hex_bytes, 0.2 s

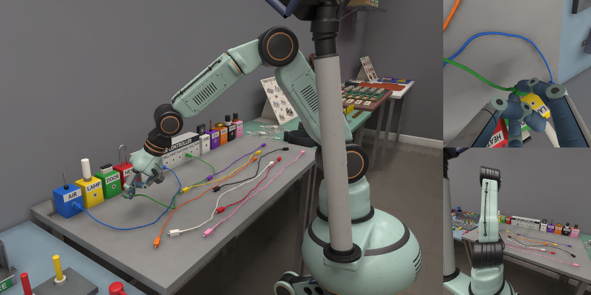R -260 456 854, -46 89 -3, -89 -46 -5, 19, tips 0 28 102, 12 2 143, -12 1 143. Base. Camera 1354, 0 34 94, 100 -1 0

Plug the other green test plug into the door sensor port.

7198858257F17199A4F92800800800800800800800800800800800800
